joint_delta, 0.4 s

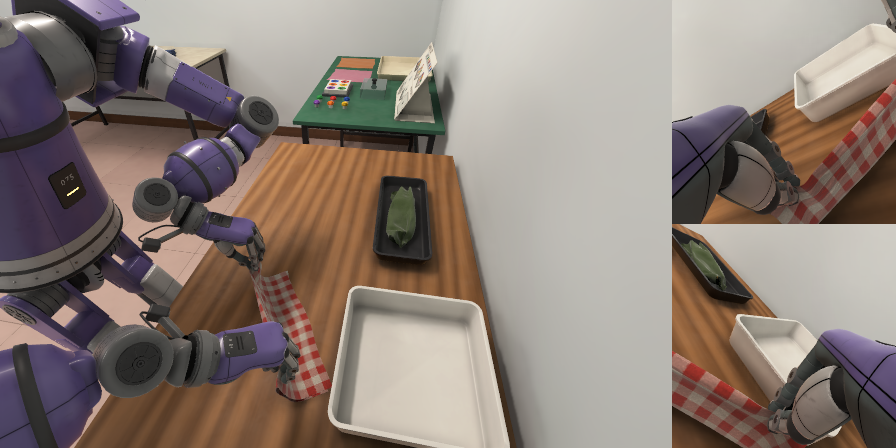R joints 62 63 -78 115 22 -29 48, 460 -159 897, 22 13 -97, 82 51 25, 0, tips 15 36 125, 21 49 125, 5 50 126, -13 47 122. L joints 73 23 -110 129 0 -114 116, 339 36 896, 25 5 -97, -94 -20 -26, 0, tips 15 -40 125, 22 -50 126, 3 -47 126, -13 -47 122. Torso joints 497. Base. Camera 590 -372 1395, -13 74 -66, 99 17 0

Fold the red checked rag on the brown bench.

R407547508511417539543501t506541477i497477487m501487493r500501500 L344455539442394488445500t505459476i497523488m502513493r500500500 B500500500
